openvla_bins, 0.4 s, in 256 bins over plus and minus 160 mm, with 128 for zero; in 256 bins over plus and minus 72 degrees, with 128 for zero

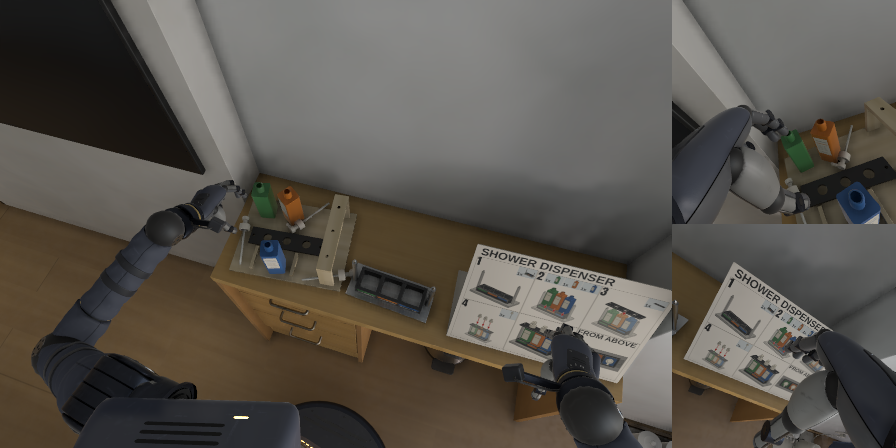R 382 255 805, 6 46 89, 42 -81 40, 96, tips 15 -12 123, 21 106 124, 4 106 125, -13 107 122, -28 104 102. L -242 -30 1069, 36 30 88, -13 95 -27, 75, tips 15 -2 125, 24 -92 126, 6 -92 125, -10 -40 66, -22 -39 60. Base. Camera 1995, -6 -46 -89

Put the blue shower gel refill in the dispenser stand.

128 128 128 128 128 128 255 128 128 128 128 128 128 128 128 128 128 128 128 128 128 128 160 174 163 113 127 117 199 128 128 128 128 128 128 128 128 128 128 128 128 128 128 128 128 128 128
